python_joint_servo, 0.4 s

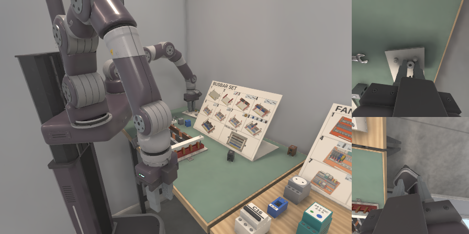R joints 45 13 44 99 0 24 -5, 294 -421 989, 0 0 -100, -64 -77 0, 36. L joints 36 70 2 72 0 37 77, 465 486 886, 0 0 -100, 92 39 0, 19. Torso joints 810. Base. Camera 341 -788 1361, 1 93 -38, 100 -3 -6
right.servo_j([0.788, 0.226, 0.765, 1.730, 0.003, 0.422, -0.094])
right.gripper.move(0.036)
left.servo_j([0.636, 1.213, 0.032, 1.252, 0.001, 0.642, 1.338])
left.gripper.move(0.019)
torso.move(0.810)
base.move(0.000, 0.000, 0.000)

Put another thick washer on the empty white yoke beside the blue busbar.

left.servo_j([0.581, 1.014, 0.082, 1.461, 0.001, 0.587, 1.343])
left.gripper.move(0.000)
